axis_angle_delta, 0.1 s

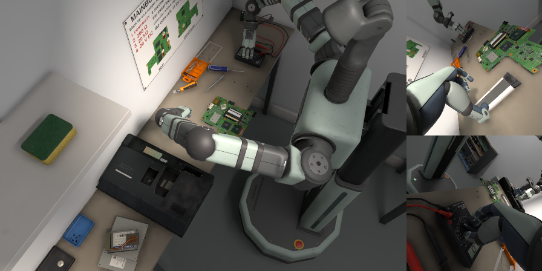R 394 -420 788, 0 1 -100, -16 99 1, 21, tips 9 22 104, 19 56 105, 4 54 104, -10 57 102. L 523 40 828, -1 0 -100, 5 100 0, 39, tips 12 -4 96, 13 -75 97, 5 -37 62, -9 -34 55. Base. Camera 181 649 1971, 20 -45 -87, -94 -34 -4

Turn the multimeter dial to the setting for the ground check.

right position: -0.1 0.0 -0.3; rotation: -0.31 0.62 -0.72 0.4; gripper: 3.0; thumb: 0.5 -0.3 0.0; index: -0.2 0.4 0.0; middle: 0.0 0.6 0.2; ring: 0.0 0.2 0.0
left position: 0.0 0.0 0.0; gripper: 3.8; thumb: 0.1 -0.1 -0.1; index: 0.0 0.0 0.0; middle: 0.0 0.0 0.0; ring: 0.0 0.0 -0.1
base: 0.0 0.0 0.0
